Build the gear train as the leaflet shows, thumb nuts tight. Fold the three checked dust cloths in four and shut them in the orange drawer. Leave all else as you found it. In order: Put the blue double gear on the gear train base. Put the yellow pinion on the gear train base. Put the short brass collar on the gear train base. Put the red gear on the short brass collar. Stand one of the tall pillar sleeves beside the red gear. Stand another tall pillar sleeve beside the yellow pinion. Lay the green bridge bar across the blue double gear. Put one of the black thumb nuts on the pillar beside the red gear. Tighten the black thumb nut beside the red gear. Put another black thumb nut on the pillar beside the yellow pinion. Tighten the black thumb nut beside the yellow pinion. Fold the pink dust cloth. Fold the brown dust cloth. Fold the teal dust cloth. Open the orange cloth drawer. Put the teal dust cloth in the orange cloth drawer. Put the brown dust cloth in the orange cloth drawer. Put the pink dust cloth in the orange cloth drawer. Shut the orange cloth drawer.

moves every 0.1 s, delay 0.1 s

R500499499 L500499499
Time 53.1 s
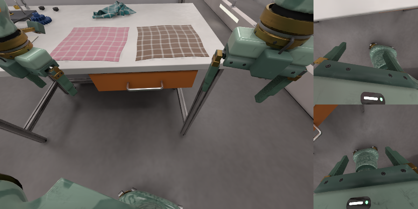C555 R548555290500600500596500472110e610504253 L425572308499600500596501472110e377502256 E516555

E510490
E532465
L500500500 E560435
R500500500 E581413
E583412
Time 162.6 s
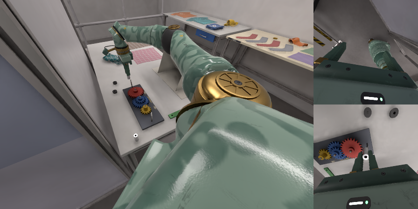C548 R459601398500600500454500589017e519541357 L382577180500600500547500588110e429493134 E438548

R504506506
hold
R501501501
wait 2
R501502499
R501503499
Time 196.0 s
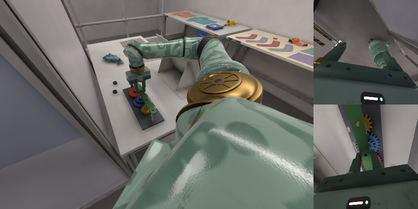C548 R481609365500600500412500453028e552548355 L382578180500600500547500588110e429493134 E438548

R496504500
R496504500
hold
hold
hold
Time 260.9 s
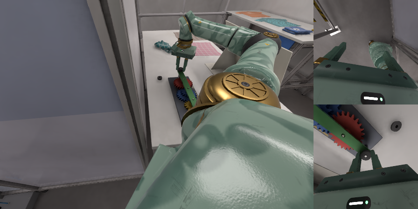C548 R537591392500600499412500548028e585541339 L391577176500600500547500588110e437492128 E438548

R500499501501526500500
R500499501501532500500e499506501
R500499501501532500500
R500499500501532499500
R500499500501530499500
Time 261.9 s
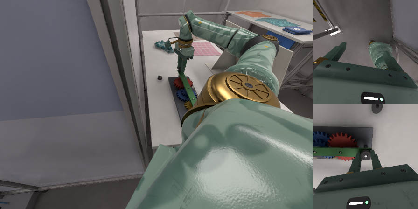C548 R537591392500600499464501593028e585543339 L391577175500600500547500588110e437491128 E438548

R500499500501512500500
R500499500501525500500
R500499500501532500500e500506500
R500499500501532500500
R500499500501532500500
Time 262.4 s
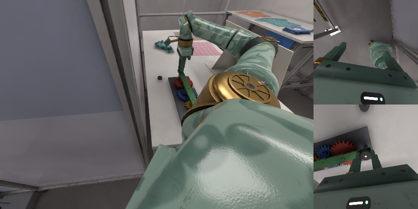C548 R537591392500600499504501600028e585544339 L391577175500600500547500588110e437491128 E438548

R500499500501530500500
R500499500501519500500
hold
hold
hold
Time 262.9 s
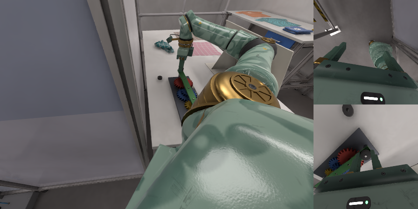C548 R537591392499600499532501595028e585545339 L391577175500600500547500588110e437491128 E438548

R500499500501509500500
R500499500502519500500
R500499500502524500500e501506500
R500499500501523500500
R500499500501514500500
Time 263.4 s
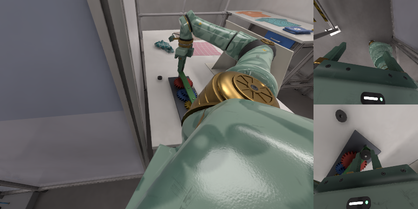C548 R537591392499600499559501581028e585547339 L391577175500600500547500588110e437491128 E438548

hold
hold
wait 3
R500499500501500500514
hold
hold
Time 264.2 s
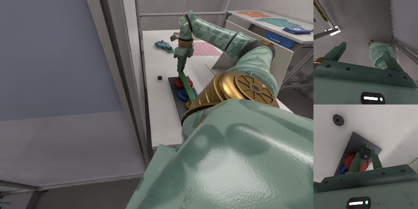C548 R537591392499600500563501578042e585547339 L391577175500600500547500588110e437491128 E438548

hold
hold
hold
R500499499500489500500
R500499499499469499500
R501500500499454499500
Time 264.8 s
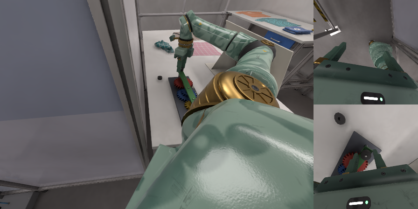C548 R537591392499600500546500589042e585546339 L391577175500600500547500588110e437491128 E438548

R501500501499449500500e501497499
R501499500500449500500
R500499500500449500500
R500500499499449500500
R500500499499449500500e500495500
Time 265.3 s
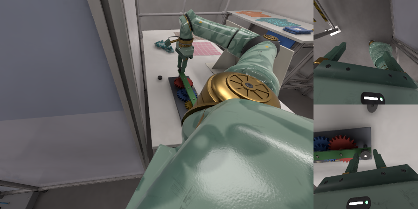C548 R537590392500600499457500590042e585542339 L391577175500600500547500588110e437491128 E438548

R500499500499448500500
R501499500499448500500
R501500500500449500500e500497500
R501500500500449500500
R500499500499449500500
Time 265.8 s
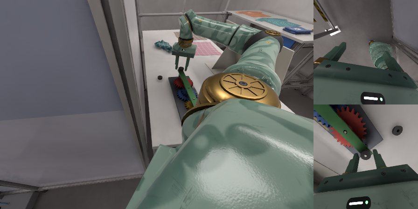C548 R537590392500600500402500518042e586539338 L391576175500600500547500588110e438491128 E438548

R500499500499449500500e500495500
R500499500500449500500
R500500500500448500500
R501500500499448500500e500497500
R500499500499449500500
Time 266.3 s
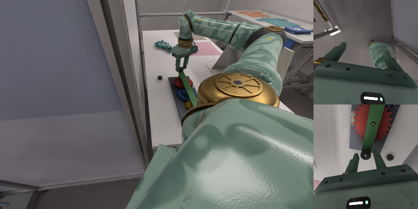C548 R537590392501600500427500432042e586537339 L391577175500600500547500588110e437491128 E438548

R500499500499449500500
R500500499499449500500e500498500
R500499500499449500500
R500499500500448500500
R501500500500448500500
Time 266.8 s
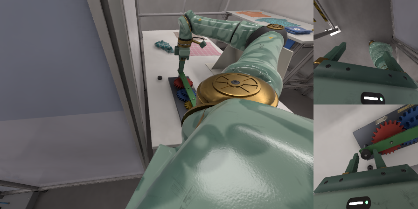C548 R537591392501600500511500401042e585535338 L391577175500600500547500588110e437491128 E438548

R501500500499449500500e500498500
R500499500499449500500
R500499500499449500500
R500499499499449500500
R500499499499449500500e500496499
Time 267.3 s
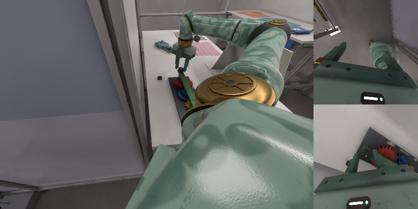C548 R537591392500600500587500450042e585533338 L391577175500600500547500588110e437492128 E438548

R501500500500459500500
R501500500500479500500
hold
hold
R500500500
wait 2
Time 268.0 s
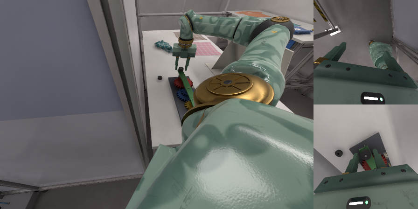C548 R537591392500600500599501485042e586532338 L391577175500600500547500588110e437491128 E438548

hold
R500499500500500500473
hold
hold
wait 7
R500500500500516500500
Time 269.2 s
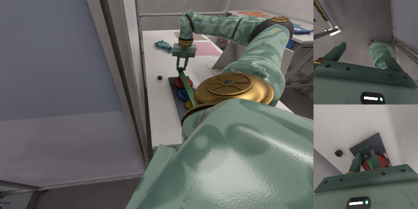C548 R537590392500600500599500485028e585532338 L391577175500600500547500588110e437491128 E438548

R500500500501532500500
R500500500501540500500e501506500
R500500500501540500500
R500500500501540500500
R500500500501537500500
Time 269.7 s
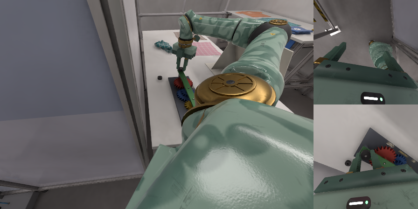C548 R537591392500600500568500427028e585534338 L391577175500600500547500588110e437491128 E438548

R499500500501524500500
hold
hold
hold
R499500500501515500500
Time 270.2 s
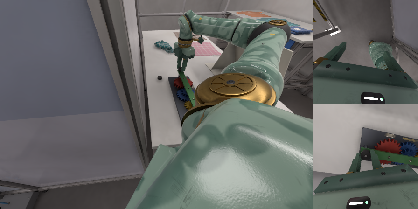C548 R537591392501600500551500414028e585534338 L391577175500600500547500588110e437491128 E438548

R500500500501532500500e501506500
R499500500501539501500
R499500500501540501500
R499500500502540500500
R499500500502537500500
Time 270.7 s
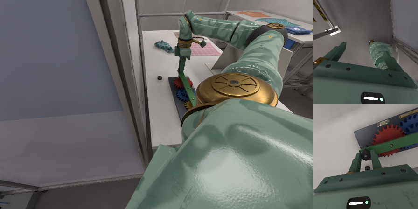C548 R537591392501600499488499401028e585536339 L391577175500600500547500588110e437492128 E438548

R499500501502523500500
R499500501501509500500
hold
hold
R499500501501515500500e501504499 L500500500
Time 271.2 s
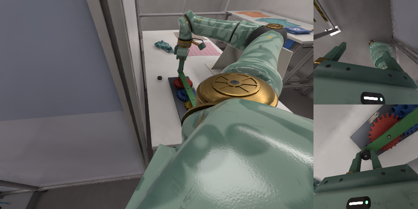C548 R537591392501600499467499406028e585536339 L391577175500600500547500588110e437492128 E438548

R499500501502532500500
R499500501502539500500
R499500501502539500500e501506500
R500500501502540500500
R499500501502537500500
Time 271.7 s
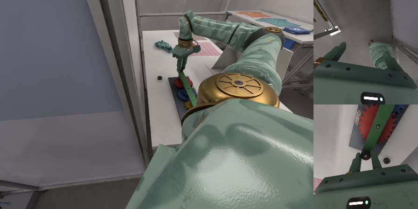C548 R537591392500600499416499445028e585539339 L391578176500600500547500588110e437492128 E438548

R500500501502524500500
hold
hold
hold
R500500501501516499500
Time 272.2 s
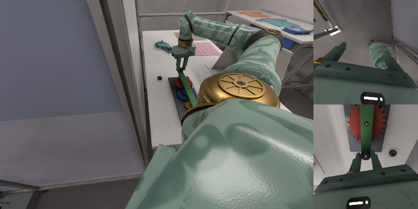C548 R537591392500600499407500464028e585539339 L391578176500600500547500588110e437492128 E438548

R500500501501532499500
R500500501501539499500e499506501
R500500501501539499500
R500500501501540499500
R500500501501537499500
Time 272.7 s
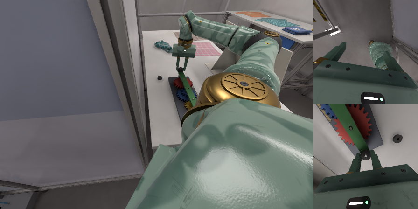C548 R537591392499600499404500529028e585541339 L391577175500600500547500588110e437492128 E438548

R500500501501524499500
hold
hold
hold
R500499501501516499500
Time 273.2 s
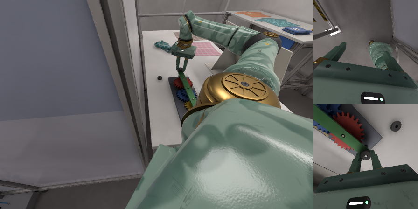C548 R537591392500600499413500549028e585541339 L391577175500600500547500588110e437492128 E438548

R500500501501532499500e500506500
R500500501501539500500
R500500501501539500500
R501500501501540500500
R501500501501537500500
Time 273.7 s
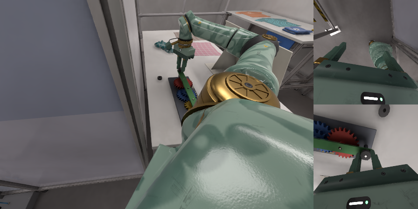C548 R537591392500600499460501592028e585543339 L391577175500600500547500588110e437492128 E438548

R501500500501524500500
hold
R500499500501502500500
hold
R500499500501503500500
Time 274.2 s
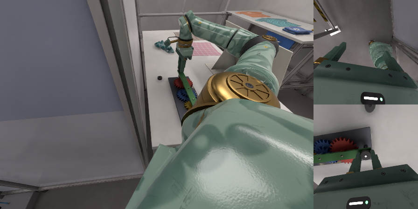C548 R537591392499600499480501598028e585543339 L391577175500600500547500588110e437492128 E438548

R501500500501517500500e500505500
R501500500501531500500
R501500500501539500500
R500500500501541500500
R500500500501542500500e500507501
